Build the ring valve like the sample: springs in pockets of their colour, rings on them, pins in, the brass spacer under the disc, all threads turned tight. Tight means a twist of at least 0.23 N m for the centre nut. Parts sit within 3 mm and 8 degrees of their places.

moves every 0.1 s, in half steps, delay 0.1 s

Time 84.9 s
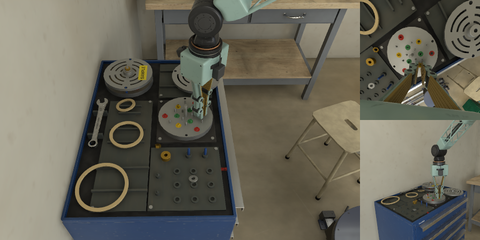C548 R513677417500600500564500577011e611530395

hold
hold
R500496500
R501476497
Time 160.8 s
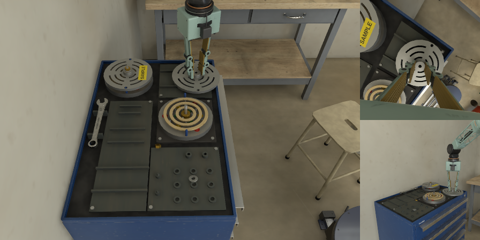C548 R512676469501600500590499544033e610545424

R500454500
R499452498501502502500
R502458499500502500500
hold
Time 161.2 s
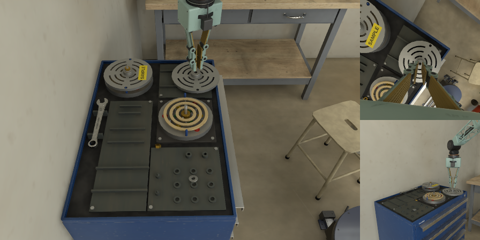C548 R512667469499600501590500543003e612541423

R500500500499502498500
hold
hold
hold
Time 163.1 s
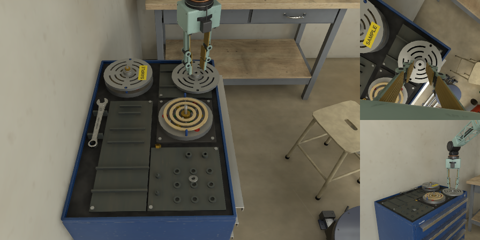C548 R511671469500600500590499543046e611543423

hold
hold
hold
R502518499
R502532499
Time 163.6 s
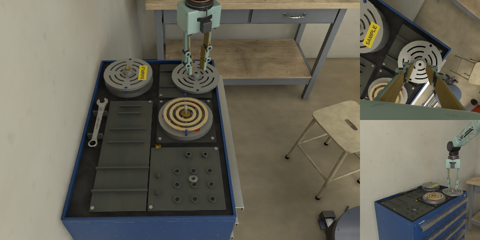C548 R511671469500600500590500543046e611543423

R500534500
R500520500
R500508500
R500504500
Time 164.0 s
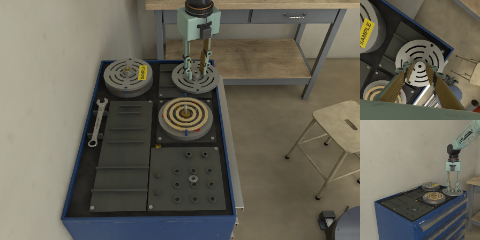C548 R512677469500600500590499543046e610545424

hold
R500502500500500500460
R500502500500500500460
R500502500500500500460
R500502500500500500463
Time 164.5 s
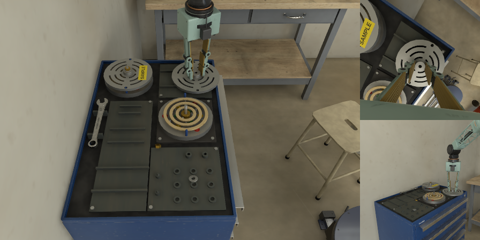C548 R511677469500600500590500543033e610545424

R500500500
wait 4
R500496500
R500494500
R500492500
R500488500
R500486500
R500482500
R500480500
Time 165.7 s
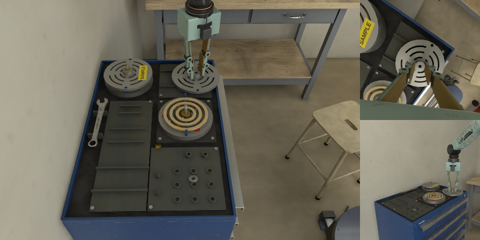C548 R511677469500600500590500543033e610545424

hold
hold
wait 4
R500486500
hold
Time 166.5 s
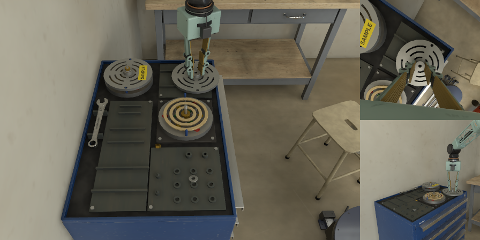C548 R511676469500600500590500543033e610545424

hold
R502488499
hold
hold
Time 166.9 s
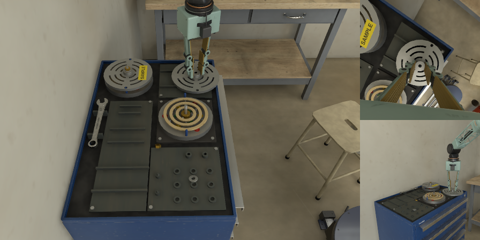C548 R511676469500600500590500543033e610544424

hold
hold
R500486500
hold
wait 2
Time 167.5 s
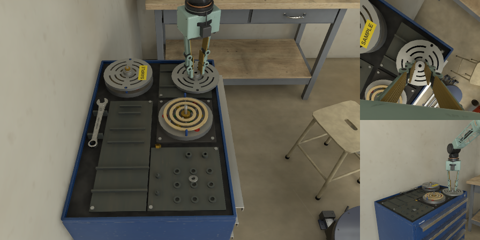C548 R511675469500600500590500543033e610544424

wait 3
R502494499
R502500499500500500510
R502500499500500500506
hold
hold
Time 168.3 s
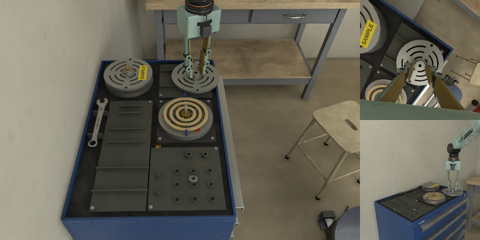C548 R511675469500600500590500543039e610544424

hold
R500508500
R498514501
R498514501
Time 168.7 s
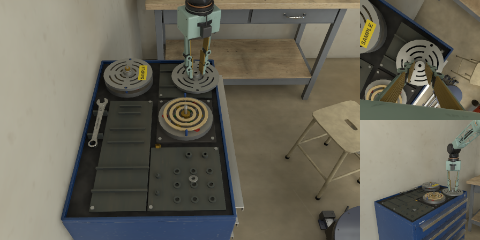C548 R511676469500600500590500543039e610544424

R500508500
hold
hold
R500502500500500500461
hold
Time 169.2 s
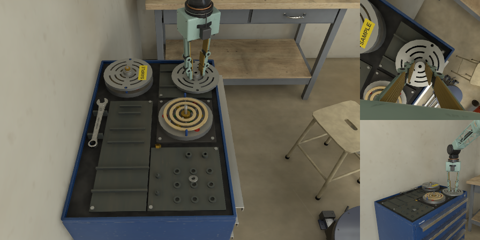C548 R511677469500600500590500543039e610545424

hold
hold
hold
hold
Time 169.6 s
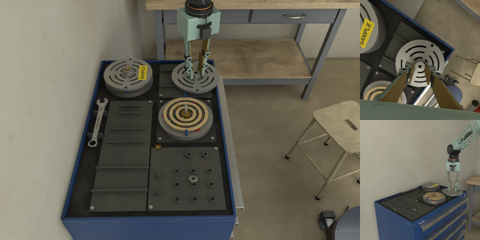C548 R511677470500600500590500543033e610545424

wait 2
R500500500
R500496500
R500496504
R498494510
R495494515500502500500
R494494518501504502500
R493494520
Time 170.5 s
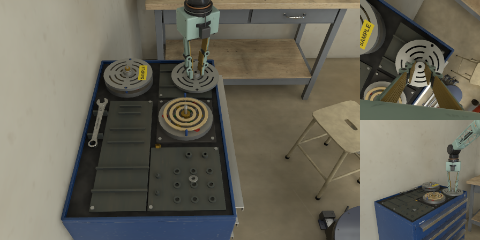C548 R511677471501600499590500543033e609546425

R493494520503504501500
R493494520
R494494518501502502500
R495494515501502502500
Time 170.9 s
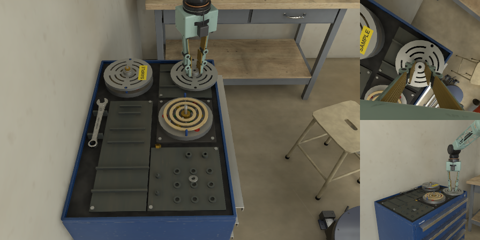C548 R510677474500600500591500541033e609549427

R498494510
hold
hold
hold
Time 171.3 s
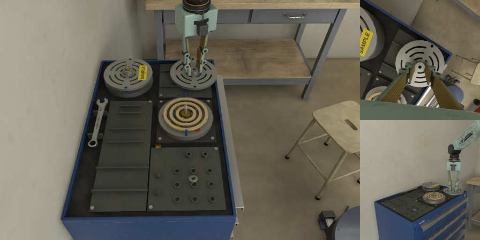C548 R510677475500600500592500540033e609549428

R499492503
hold
R499490503
hold
R499488503
R499488503499500503500
R501486502498500505500
R503484503499500507500
R503484503499500507500
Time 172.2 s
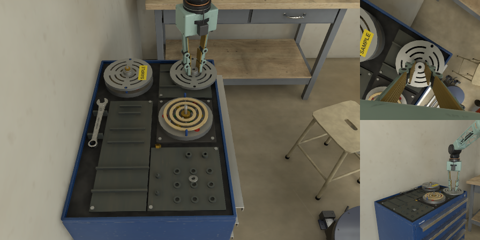C548 R509677475498600499592502540033e610548428

R503482501496500506500
R503482501495500509500
R505482502495500509500
R507482501498500510500
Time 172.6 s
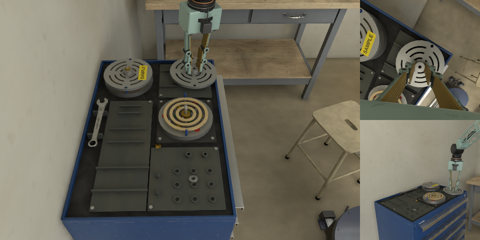C548 R510676475493600497591507540033e612545429

R505482502497502508500
R504482500495500509500
R505474502495500509500
R507474501495500509500
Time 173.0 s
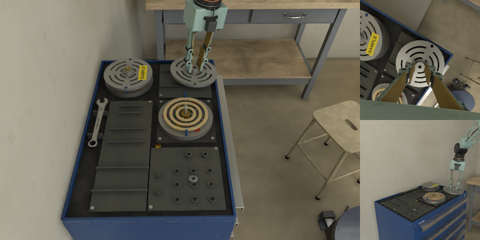C548 R510675476486599495591515539033e616540430

R507476501495500509500
R507484501496500506500
R505484502496500506500
R503484501498500505500
